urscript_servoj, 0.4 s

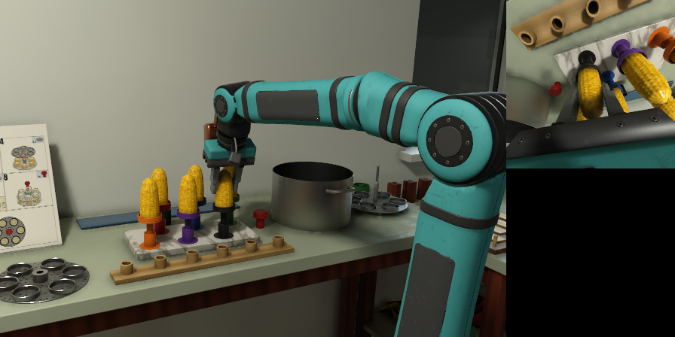R joints -7 -11 108 -6 64 18, 613 45 142, 34 -6 -94, 16 99 0, 41. Camera -492 639 505, 83 -50 -24, -51 -86 3
servoj([-0.1197, -0.1979, 1.8841, -0.1073, 1.1166, 0.3111])
rq_move(161)

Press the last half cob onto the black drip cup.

servoj([-0.1194, -0.1972, 1.8927, -0.1076, 1.1084, 0.3118])
rq_move(126)
